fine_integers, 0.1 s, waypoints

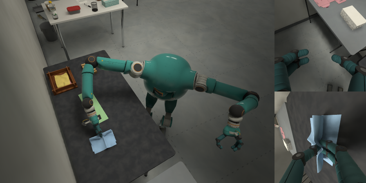R 569 -350 42, 48 49 -72, -50 -52 -69, 0, tips 0 -6 146, 12 5 148, -12 5 148. L 498 422 189, 57 12 -82, 20 -98 0, 56, tips 0 37 134, 12 -36 136, -12 -36 136. Base. Camera 987 -22 1136, -61 -13 -78, -27 96 4
56911,-34953,4244,-22345,9056,-3691,0,0,-556,14645,1151,539,14796,-1151,508,14756,49784,42202,18862,-29217,-2966,-9292,5559,0,3667,13437,1151,-3632,13603,-1152,-3572,13569,0,0,0

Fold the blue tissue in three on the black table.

57965,-33792,7809,-23613,9957,-3083,0,0,1051,13866,1151,-851,14112,-1152,-779,14161,49792,42216,18925,-29188,-2788,-9325,5622,0,3756,13425,1151,-3598,13544,-1152,-3592,13576,-14,-9,0
